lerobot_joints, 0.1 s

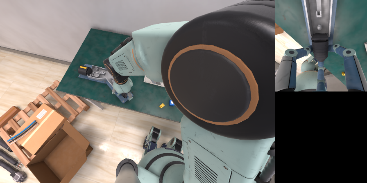R joints -60 28 110 -11 43 123, 189 393 52, -7 -6 -100, 58 -82 1, 41, tips 0 -30 146, 26 12 146, -24 13 145. Torso joints 189. Base. Camera 27 235 642, 32 16 -93, 45 -90 0
{"j1.pos": -60.2, "j2.pos": 28.0, "j3.pos": 109.5, "j4.pos": -10.8, "j5.pos": 42.8, "j6.pos": 123.2, "grip.pos": 29, "thumb_x.pos": 0.0, "thumb_y.pos": -29.7, "thumb_z.pos": 145.9, "index_x.pos": 25.8, "index_y.pos": 11.7, "index_z.pos": 145.5, "middle_x.pos": -24.0, "middle_y.pos": 12.7, "middle_z.pos": 145.1, "t1.pos": 188.8, "forward.pos": 0.0, "left.pos": 0.0, "turn_left.pos": 0.0}

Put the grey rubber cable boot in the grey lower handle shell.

{"j1.pos": -61.7, "j2.pos": 28.4, "j3.pos": 109.8, "j4.pos": -14.7, "j5.pos": 42.8, "j6.pos": 127.9, "grip.pos": 18, "thumb_x.pos": 1.0, "thumb_y.pos": -14.7, "thumb_z.pos": 140.9, "index_x.pos": 13.6, "index_y.pos": 2.4, "index_z.pos": 140.0, "middle_x.pos": -16.9, "middle_y.pos": 5.8, "middle_z.pos": 142.1, "t1.pos": 188.8, "forward.pos": 0.0, "left.pos": 0.0, "turn_left.pos": 0.0}
